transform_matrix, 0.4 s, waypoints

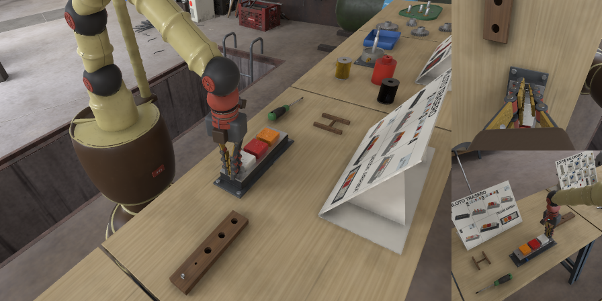R 622 -26 64, 1 0 -100, -98 -22 -1, 8. Base. Camera 1005 -461 628, -51 56 -65, 78 62 -8
matrix: 0.219 -0.976 0.011 0.622 -0.976 -0.219 0.003 -0.026 0.000 -0.011 -1.000 0.064; gripper: 0.008
base: 0.000 0.000 0.000

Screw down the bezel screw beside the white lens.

matrix: -0.577 -0.817 0.003 0.616 -0.817 0.577 0.001 -0.025 -0.002 -0.002 -1.000 0.064; gripper: 0.006
